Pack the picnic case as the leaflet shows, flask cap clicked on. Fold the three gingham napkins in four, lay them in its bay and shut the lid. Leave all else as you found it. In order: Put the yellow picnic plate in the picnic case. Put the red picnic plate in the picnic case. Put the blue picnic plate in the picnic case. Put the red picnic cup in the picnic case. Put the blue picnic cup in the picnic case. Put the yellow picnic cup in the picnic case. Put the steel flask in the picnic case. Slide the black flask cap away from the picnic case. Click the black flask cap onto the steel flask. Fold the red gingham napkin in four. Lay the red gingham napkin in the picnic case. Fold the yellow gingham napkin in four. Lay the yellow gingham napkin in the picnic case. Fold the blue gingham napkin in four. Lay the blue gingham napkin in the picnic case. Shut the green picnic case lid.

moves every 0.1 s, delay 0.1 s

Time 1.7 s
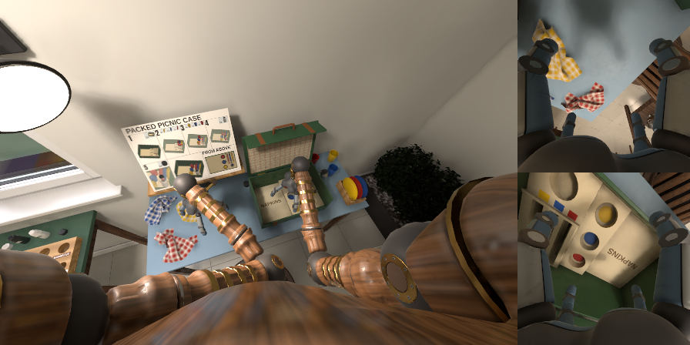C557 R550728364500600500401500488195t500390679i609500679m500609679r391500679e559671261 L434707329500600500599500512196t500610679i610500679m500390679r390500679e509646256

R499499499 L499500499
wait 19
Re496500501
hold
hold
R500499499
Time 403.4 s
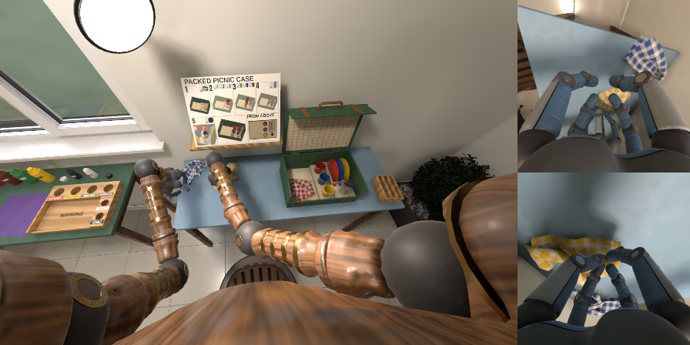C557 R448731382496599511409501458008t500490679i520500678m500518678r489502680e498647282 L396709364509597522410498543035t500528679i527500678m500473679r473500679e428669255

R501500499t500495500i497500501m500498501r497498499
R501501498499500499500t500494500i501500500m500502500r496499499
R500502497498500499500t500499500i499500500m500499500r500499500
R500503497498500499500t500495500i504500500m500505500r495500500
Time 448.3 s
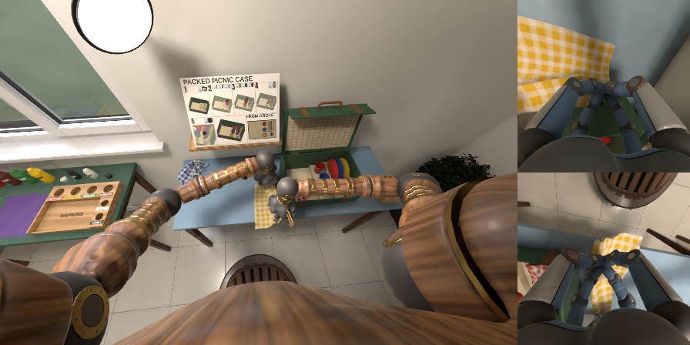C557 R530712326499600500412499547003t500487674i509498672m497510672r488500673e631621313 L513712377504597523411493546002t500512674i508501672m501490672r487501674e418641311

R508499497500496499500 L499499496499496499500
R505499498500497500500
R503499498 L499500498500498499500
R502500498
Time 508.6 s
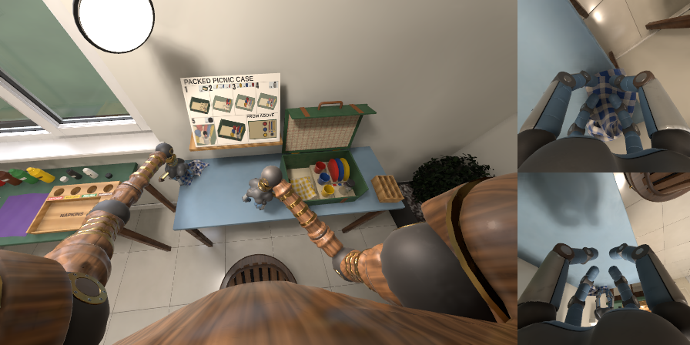C557 R498705345475596511409480463036t500472679i528500679m500528679r473500679e583668263 L382739395500600500403500476036t500528679i528500679m500472679r472500679e382633297

hold
hold
hold
L501499499
L501501499
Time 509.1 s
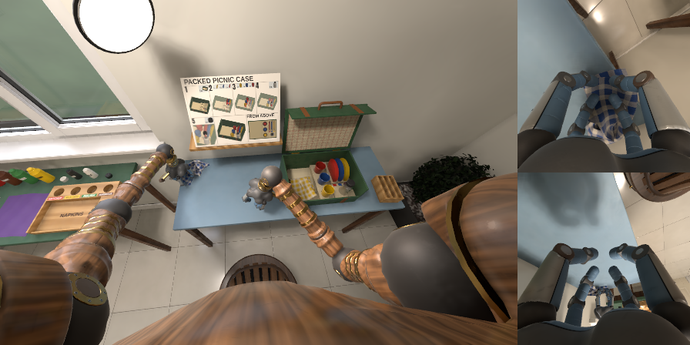C557 R498705345475596511409480463036t500472679i528500679m500528679r473500679e583668263 L382741395501600499403500476036t500528679i528500679m500472679r472500679e383633297

L501502499
L501502499
L501502499
L501502499
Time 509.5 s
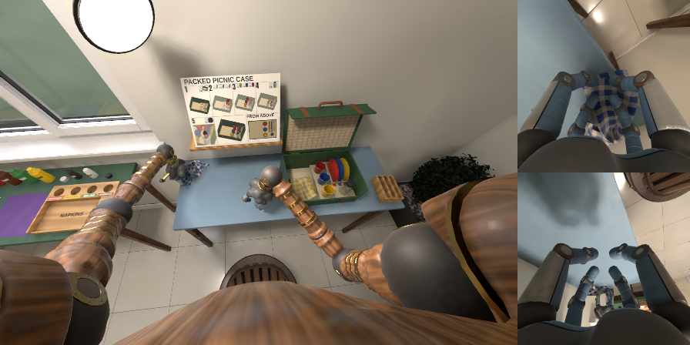C557 R498705345475596511409480463036t500472679i528500679m500528679r473500679e583668263 L382742395501600500403500476036t500528679i528500679m500472679r473500679e383633298

L502503498
Lr499500501
Lt500498499i497500499m500503499r501500500
Lt500493497i490500496m500511495r509500496
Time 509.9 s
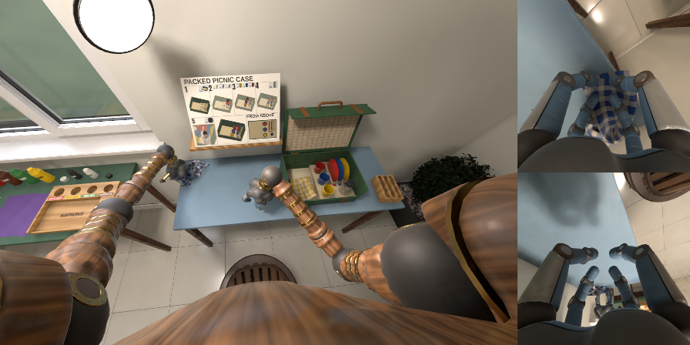C557 R498705345475596511409480463036t500472679i528500679m500528679r473500679e583668264 L382742396500600500403500476036t500527679i527500679m500472679r473500678e383633298

Lt500489494i483500491m500518491r515500492
Lt500489494i483500491m500517491r516500492
L501500499t500494497i490500495m500510495r510500495
L501499499t500498500i498500499m500502499r503500499
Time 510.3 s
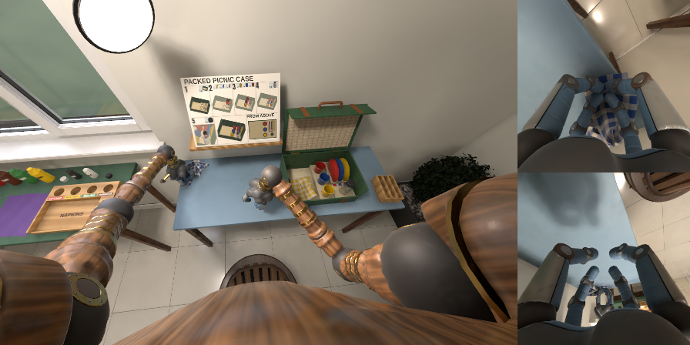C557 R498705345475596511409480463036t500472679i528500679m500528679r473500679e583668263 L382743395500600499403500476010t500517673i513500671m500488672r486500672e384634298

L501500499t500500501i501500501m500499501r499500501
L501501499t500502502i503500503m500497503r497500503
L501502499t500503502i504500503m500496503r495499503
Lt500505503i506500503m500495503r494499503
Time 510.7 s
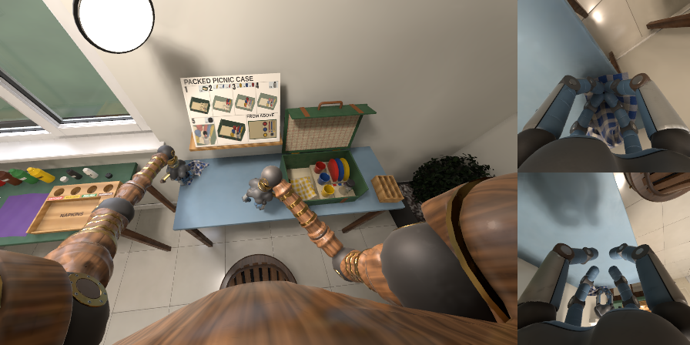C557 R498705345475596511409480463036t500472679i528500679m500528679r473500679e583668264 L382744395500600499403500476009t500516674i513500672m500487672r487501672e384634299

Lt500505504i506500503m500494503r494500504
Lt500506504i506500503m500494503r493500504
Lt500503502i501500501m500499501r498500501
Lt500500501i496500499m500504499r502500500
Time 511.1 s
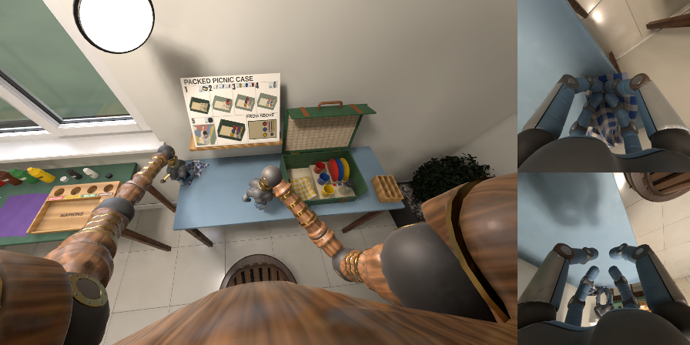C557 R498705345475596511409480463036t500472679i528500679m500528679r473500679e582669264 L382743396500600499403500476014t500517675i518500675m500483675r484500674e384633299

L501502499t500496498i489500495m500510495r509500496
L501501499t500491495i483500490m500517490r516500491
Lt500485491i476500484m500523484r522500484
L501500498i479501485m500519487r519499487
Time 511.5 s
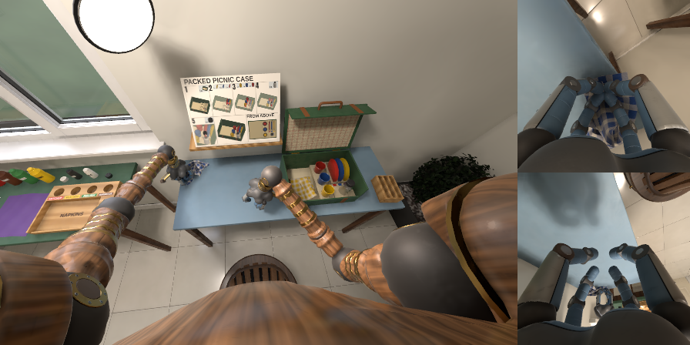C557 R498705345475596511409480463036t500472679i528500679m500528679r473500679e583669264 L382744396500600499403500476004t500514673i512499673m500491672r490501672e384633299

L501501498t500482488i473501479m500525481r525499481
Lt500482488i471501478m500526480r526499480
Lt500482487m500526479r526499479
Li471501477
Lt500481487m500527479
hold
L502502498
hold
hold
L501501499
hold
hold
L502502498
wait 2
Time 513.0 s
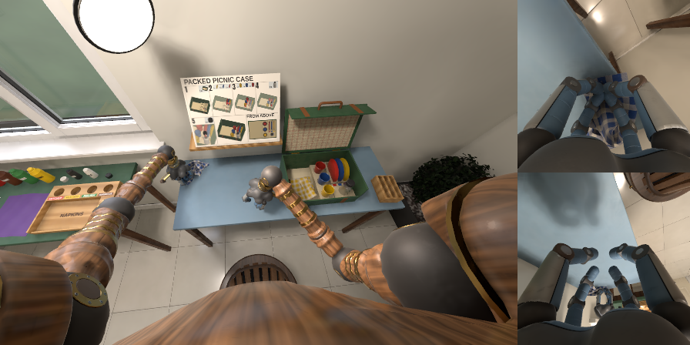C557 R498705345475596511409480463036t500472679i528500679m500528679r473500679e583669264 L382744396500600500403500476001t500512673i512499673m500491671r491501671e384634299

hold
L502499498
L502497498
L501494499i470501477
L501491499
L501487499
